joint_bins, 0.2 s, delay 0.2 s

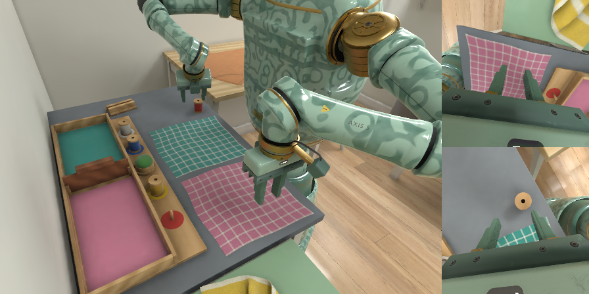R joints 98 37 -113 136 -136 119 -12, 288 -216 79, -15 -40 -90, -96 29 2, 59. L joints 66 76 -62 135 118 -112 4, 354 312 123, -2 0 -100, 100 1 -2, 33. Torso joints 275. Base. Camera 639 601 545, -40 -68 -61, -88 48 4

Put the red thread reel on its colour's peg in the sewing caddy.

127 136 127 132 126 129 136 137 128 128 128 128 128 128 128 77 128 128 128 128
